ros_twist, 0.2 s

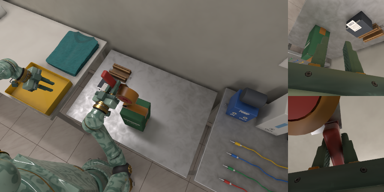R 566 -17 1172, 100 3 0, -3 94 -33, 22. L 438 330 1072, 23 -45 -86, 90 45 0, 29. Base. Camera 281 -318 1887, 36 19 -91, 43 -90 -2

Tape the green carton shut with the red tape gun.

right_twist: {linear: {x: -0.004, y: 0.080, z: -0.014}, angular: {x: -0.31, y: -0.05, z: 0.03}}
right_gripper: {position: 0.000}
left_twist: {linear: {x: 0.000, y: 0.000, z: 0.000}, angular: {x: 0.00, y: 0.00, z: 0.00}}
left_gripper: {position: 0.029}
cmd_vel: {linear: {x: 0.000, y: 0.000}, angular: {z: 0.00}}
